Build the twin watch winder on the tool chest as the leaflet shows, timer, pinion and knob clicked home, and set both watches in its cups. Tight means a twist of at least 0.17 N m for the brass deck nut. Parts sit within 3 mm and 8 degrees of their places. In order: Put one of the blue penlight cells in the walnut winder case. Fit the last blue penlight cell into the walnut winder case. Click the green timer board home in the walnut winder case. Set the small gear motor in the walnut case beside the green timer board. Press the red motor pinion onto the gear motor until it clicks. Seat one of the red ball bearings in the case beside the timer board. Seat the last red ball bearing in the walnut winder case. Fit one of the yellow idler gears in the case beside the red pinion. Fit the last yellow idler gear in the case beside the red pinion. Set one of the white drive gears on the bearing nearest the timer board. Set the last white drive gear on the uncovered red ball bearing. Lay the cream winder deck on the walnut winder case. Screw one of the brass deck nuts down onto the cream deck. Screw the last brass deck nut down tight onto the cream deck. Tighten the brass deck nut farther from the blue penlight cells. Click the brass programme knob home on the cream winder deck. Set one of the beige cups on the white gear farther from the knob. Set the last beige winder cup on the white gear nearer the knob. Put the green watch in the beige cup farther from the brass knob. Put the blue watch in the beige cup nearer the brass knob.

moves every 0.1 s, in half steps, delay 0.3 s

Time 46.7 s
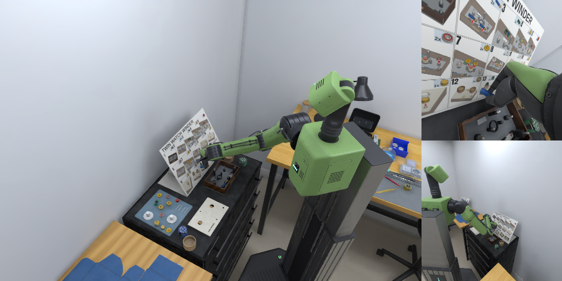C540 R500789549500600504475496597002t515533624i516557626m507545563r490544555e576749549

B500500418
B500500420
B500500423
B500500428
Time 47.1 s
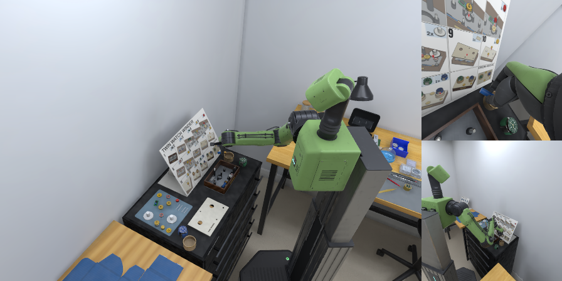C540 R522789572501600504496496600002t515533624i516557626m507545563r490544555e594749555

B500500433
B500500438
B500500445
B500500452
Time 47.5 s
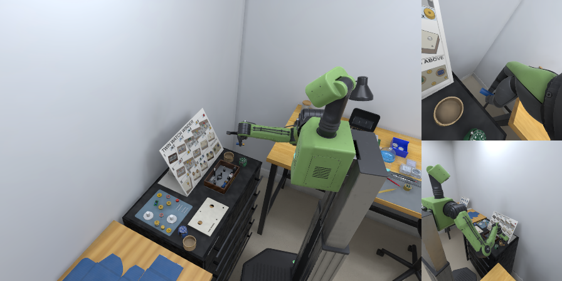C540 R553789592502600504521496598002t515533624i516557626m507545563r490544555e621749557

B500500460
Rt502512497i502488496 B500500468
R498500499 B500500477
B500500485
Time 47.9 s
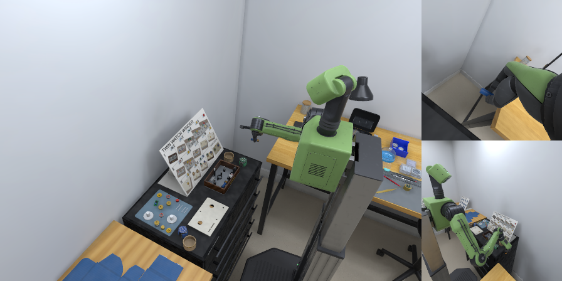C540 R574789599502600504535496593002t515533624i516557626m507545563r490544555e636749555

hold
hold
hold
R490500490497494498500 B500500500
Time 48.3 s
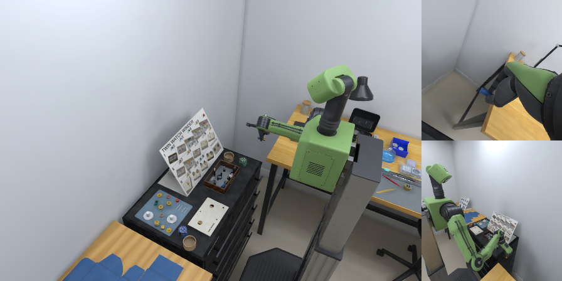C540 R580789601502600503540496592002t515534624i516557626m507545563r490544555e640749554

R480500479491486495500
R471498467487478495500
R463498460487474495500
R460498458484472495500
